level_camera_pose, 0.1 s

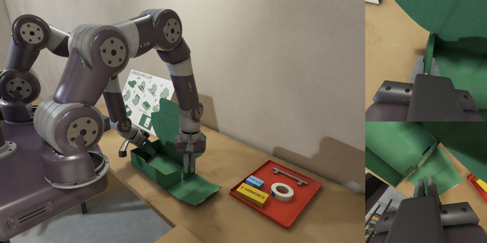R 32 502 706, 0 100 2, 99 0 17, 11. L -131 571 919, 44 81 39, 68 -2 -73, 15. Base. Camera 1396, 1 41 91, 100 -2 0
R508625427500600502599500517011 L467643480544581539568498427015 B500500500

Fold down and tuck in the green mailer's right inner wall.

R515627420500600501597500477010 L467645480546579541568499426015
